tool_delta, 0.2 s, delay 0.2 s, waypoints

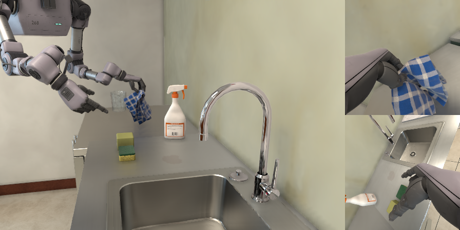R -279 212 999, 49 46 73, 51 53 -68, 71, tips 15 -12 123, 26 103 125, 5 43 74, -11 40 66, -27 38 60. L -192 285 1630, 34 93 11, -90 36 -26, 0, tips 17 -44 121, 22 -59 126, 5 -58 126, -11 -51 122, -29 -51 109. Base. Camera 458, 0 25 97, 100 0 0

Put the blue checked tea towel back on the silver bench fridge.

R500500501500500500499t500500500i500501500m500500500r500500499l500500499 L468544571480503507500t502479490i498521491m500510495r500500500l499499500 B500500500
